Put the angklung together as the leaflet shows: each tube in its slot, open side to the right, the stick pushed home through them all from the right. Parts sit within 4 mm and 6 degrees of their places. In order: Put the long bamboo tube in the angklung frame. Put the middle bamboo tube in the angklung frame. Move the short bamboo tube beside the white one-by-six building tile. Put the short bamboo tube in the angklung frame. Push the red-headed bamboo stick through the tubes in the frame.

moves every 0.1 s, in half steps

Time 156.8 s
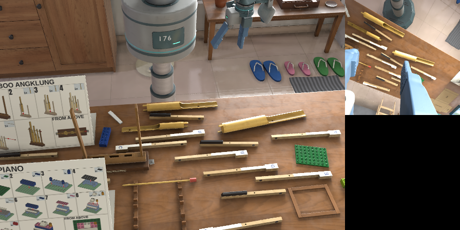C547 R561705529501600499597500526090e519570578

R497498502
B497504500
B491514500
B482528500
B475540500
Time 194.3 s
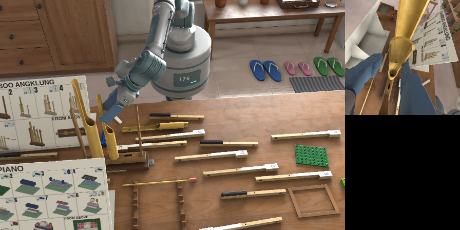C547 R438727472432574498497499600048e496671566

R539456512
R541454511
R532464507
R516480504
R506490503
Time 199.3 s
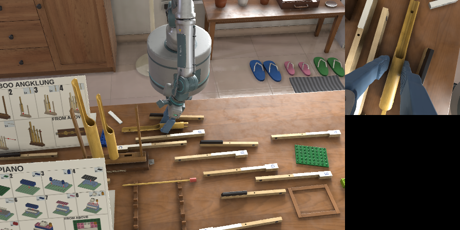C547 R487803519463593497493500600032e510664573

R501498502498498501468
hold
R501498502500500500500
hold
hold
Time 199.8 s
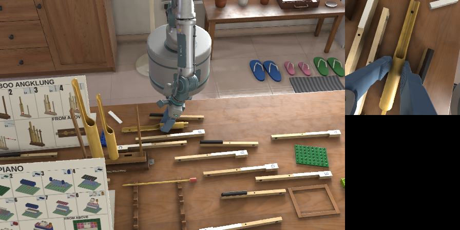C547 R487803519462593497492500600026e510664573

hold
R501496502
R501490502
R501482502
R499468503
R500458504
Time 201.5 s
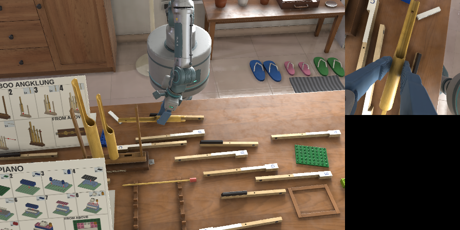C547 R483791520463593500504502600026e508658580

R446474522496546500500
R442478527496550500500
R440486528498552501500
R441494529503554501500
R444500527503552501500
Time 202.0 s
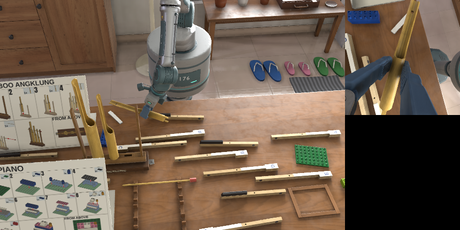C547 R468788527467593515547503588026e500657581

R448504523504552500500
R456516520504546500500
R463528516504540500500
R476540511503526501500
R488544507500514500500
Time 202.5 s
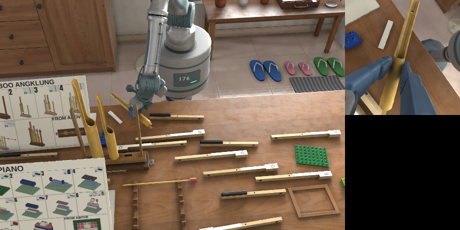C547 R458795530475593528574500568026e491664575

R498542504
R499534503
R501522502
R501514502
R501506502
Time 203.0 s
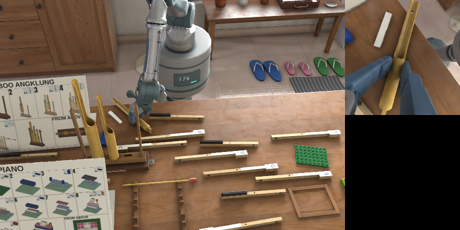C547 R458803530475593528574500567026e490669570

R501502502
R501500502
hold
hold
R501500502500500500511
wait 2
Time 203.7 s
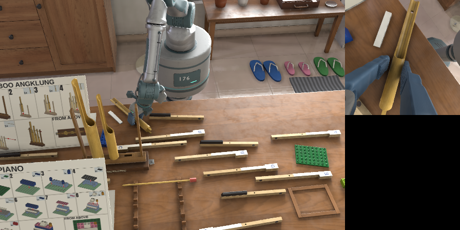C547 R458803530475593528574500567037e489669570

hold
R504498502
R505494501
R512480500500500500504
R518454495
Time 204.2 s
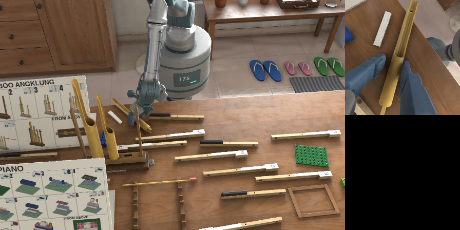C547 R459801530475593528574500567041e490668570

R520442491
R519448489
R513466495
hold
R501494502
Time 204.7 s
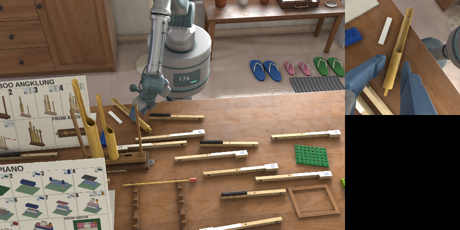C547 R462792528475593528574500567041e493664575

hold
hold
R498492504496500498500
R491488505492500491497
R478486515482500480500
R466488524474500471494
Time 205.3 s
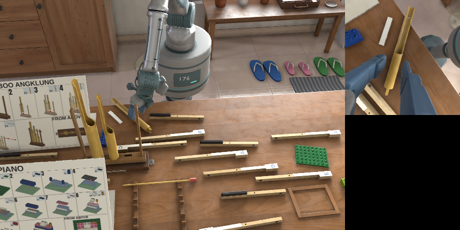C547 R461791529481596523574499567038e491661578

R450490538463500464500
R440492548457502460500
R433492557457508460500
R433490559458510459500
R439494558462510457500
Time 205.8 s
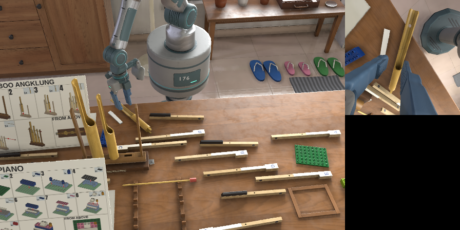C547 R445789541514598489576496565035e474654597

R445498557462508455500
R456500553461504456500
R464498550457500458500
R473500550455498461500
R479508549456500468500
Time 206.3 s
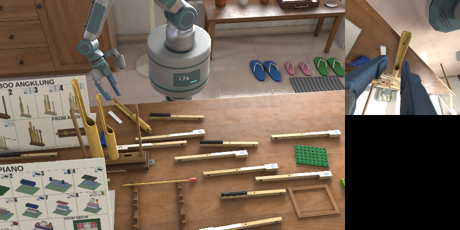C547 R434789554547577457575491566035e450661609

R487516537465500476500
R494520526475500484500
R498516513488500491500
hold
R501500502500500500500
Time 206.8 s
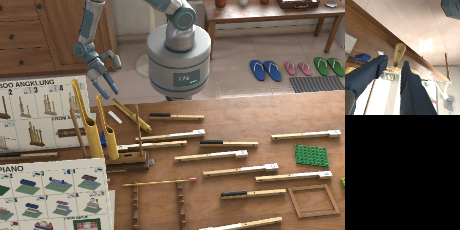C547 R431793560556561444574493567035e437671614

hold
hold
hold
R501504502
R501510502500500500497
R501522502
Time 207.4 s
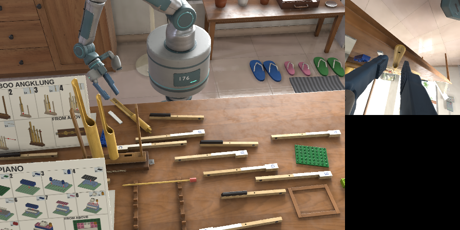C547 R431795560556561444574493567033e437672614

R501528502499500503497
R503528501
R503520501
R501514502500500500500
R498508501
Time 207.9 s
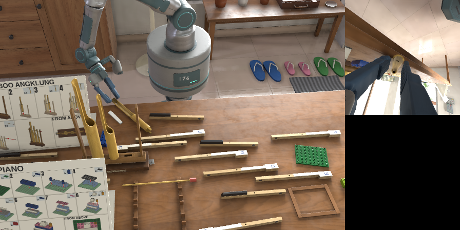C547 R431801560555562444574494567030e434676612

R498506501
hold
hold
hold
R501498502500500500470
hold
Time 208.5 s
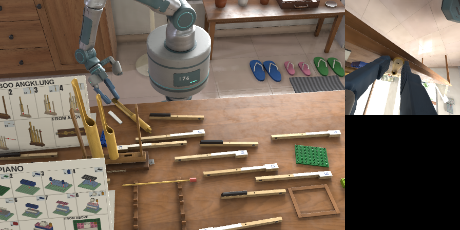C547 R431802560556562444574494567030e433677612

hold
hold
R503492501501500502500
R503484501504500502500
R504472500508500507500
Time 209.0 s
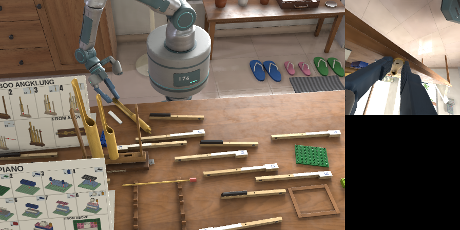C547 R431801560555563445574494567024e434676612

R504458500511500512500
R506454499511498512500
R503460498510498510500
R502476499
hold
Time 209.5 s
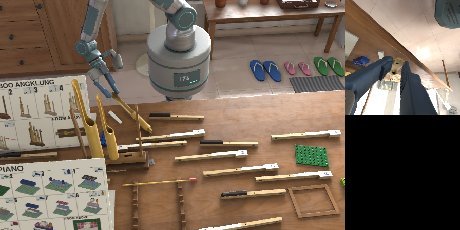C547 R432793559549572451574494567024e444665612

hold
hold
hold
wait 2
R504486500505500504500
R505470497509500508500
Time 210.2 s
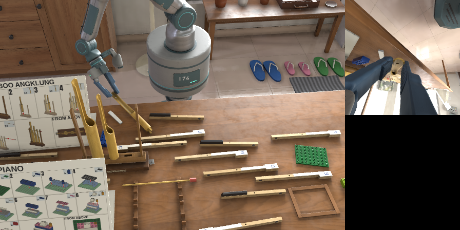C547 R432791559549573453574494567024e445664612

R510444490516500516500
R513422483524498521500
R518408471529494527500
R519404461533492529500
R521406451532490532500
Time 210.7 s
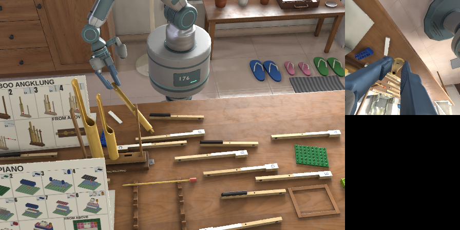C547 R436771552532591473573494568024e467650612

R521408444532486532500
R525414439530484531500
R529420435530482531500
R536426431528482532500
R544432428527480535500
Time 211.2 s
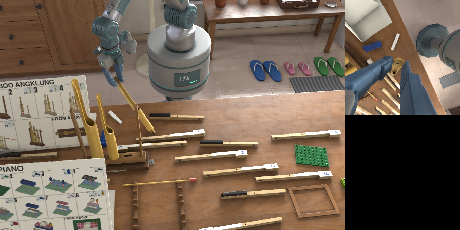C547 R443751535506600502564495576024e484645607

R551440429525476536500
R559446429524474537500
R566452434522474538500
R573456438519474537500
R577456445516474537500
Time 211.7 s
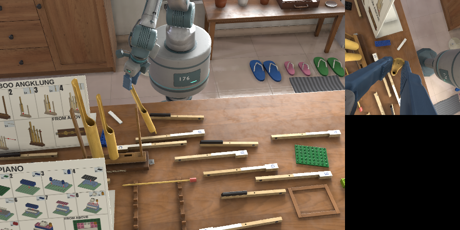C547 R459739518470594519547497588024e497648595

R575454446515474535500
R555450443511474528500
R527448434506474519500
R483448427503474512500
R452452421502472511500
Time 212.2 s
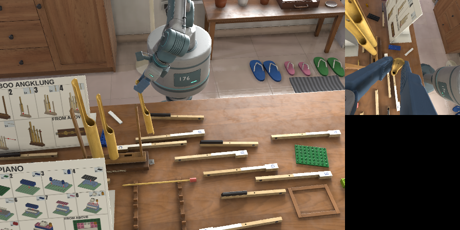C547 R466726501449584516527498596024e505654585

R436454417503472510500
R437458414502472511500
R446464406500472512500
R460472406496472509500
R474488418497478506500
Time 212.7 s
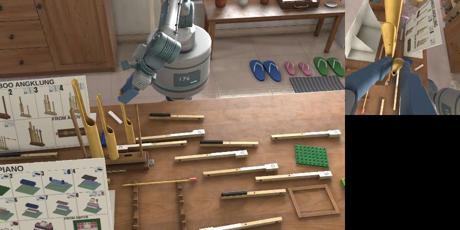C547 R454718478440580504504498600024e502666571

R483500438496484505500
R492506466497490502500
R497504488
hold
hold
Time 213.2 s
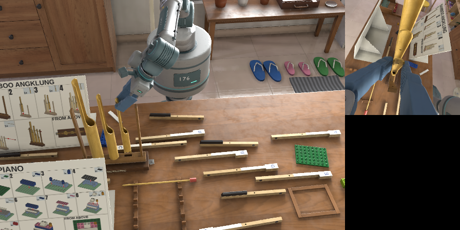C547 R452719471439579499498500600024e501671566

hold
hold
hold
R503498505
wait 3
R500500504
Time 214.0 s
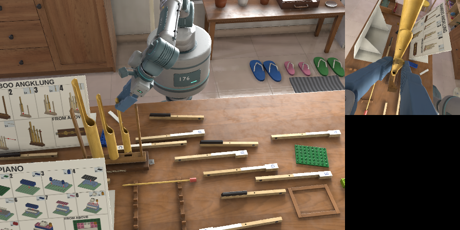C547 R452719471439579499498500600024e501671566

R500502504
R500506504498502501500
R502508503
R502508503498502501500
R502504503
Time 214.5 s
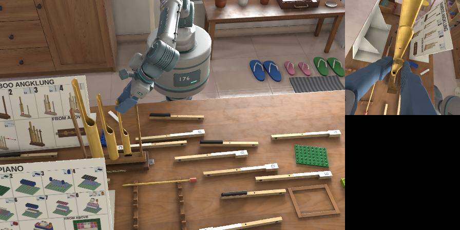C547 R452722471439579499500500600024e501671566

hold
R502498503
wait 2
R502498503
R502502503
R500504504
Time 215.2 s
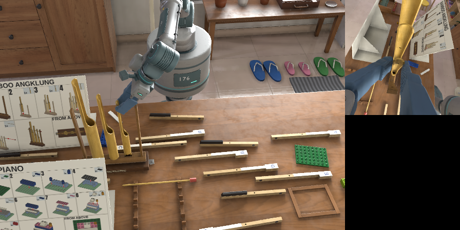C547 R452723471439579499499500600024e501670567

R500506504
R502508503
R502510503
R502510503
R502508503
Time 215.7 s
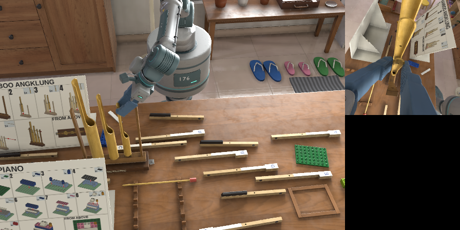C547 R452726472439579499500500600024e501670567

R502508503
R502508503
R501508502
R501508502
hold
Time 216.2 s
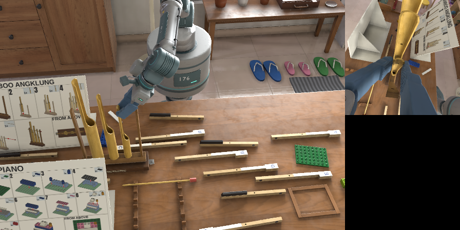C547 R452728471439579499500501600024e501671566

hold
R502500503500500500511
hold
hold
R500498504
hold
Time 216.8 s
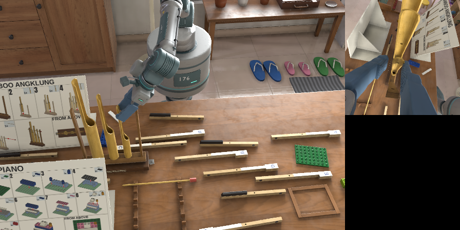C547 R452729471439579499500501600035e501671566

R503494505
R508488507500500500505
R524470509
R536452511
R538450510
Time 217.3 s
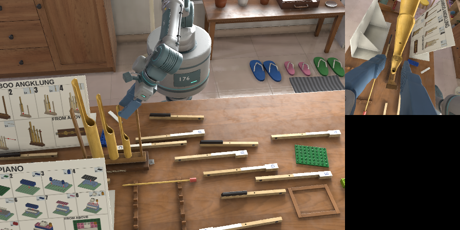C547 R455724473439579499499501600040e503669568

R529462506
R514480504
hold
hold
R512492505496504498497
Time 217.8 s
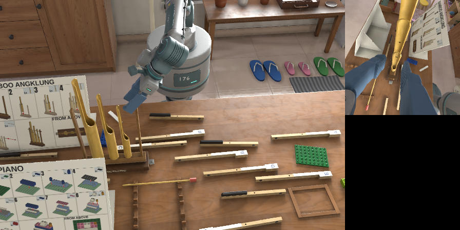C547 R459719473439579499500500600040e504668569

R525488504492508493494
R544484505482516485500
R558488504474524475497
R564500503467534471500
R564512498464540470500
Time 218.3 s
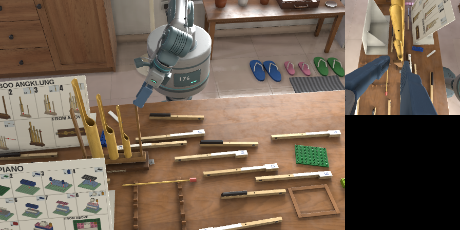C547 R471718473453588493521519596031e506664572

R561526493464546470500
R557532490465548472495
R553538488466550473500
R551542485468550472500
R549548481471550473500
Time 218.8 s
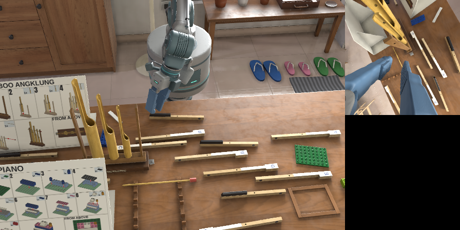C547 R485728470470594483564533569026e507661575

R548554479471552473500
R547558478473552474500
R544560477473554474497
R541562474474554475500
R539566475477556476500
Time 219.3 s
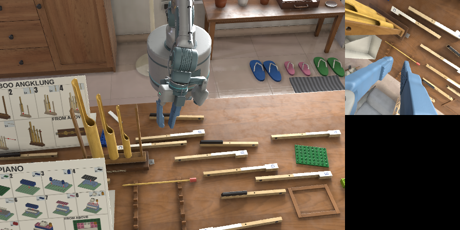C547 R496743463481594474594526524023e508663574

R537568476480556477500
R535570477482558476500
R534570478483558478500
R529568479485558478500
R527568480485560478500
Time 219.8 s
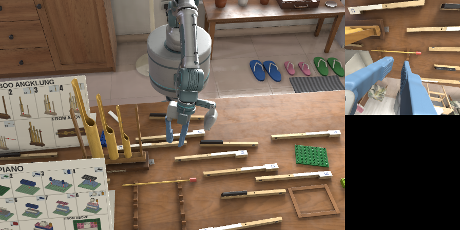C547 R504762457484594469596507472023e511669567

R527564480486560480500
R528560481488560479500
R527558480489560481500
R525552479488562484500
R527550480489562485500
